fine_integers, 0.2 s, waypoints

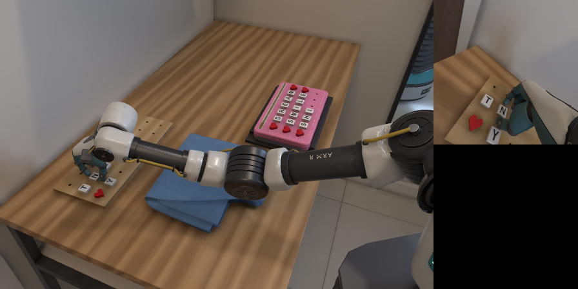R 643 -546 27, 1 -1 -100, 83 -55 1, 18, tips 15 24 124, 15 70 125, 7 44 74, -10 40 66, -21 39 59. Base. Camera 461 179 710, -15 -74 -65, -98 20 0
64340,-54594,2704,27555,14840,62,1810,1544,2373,12444,1545,6992,12513,665,4373,7376,-962,4043,6578,-2122,3869,5948,0,0,0

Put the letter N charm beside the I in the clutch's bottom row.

64331,-54595,2521,27475,14990,67,1112,1448,2869,12445,1445,6592,12513,658,4379,7312,-968,4022,6496,-2106,3868,5961,-5,12,1
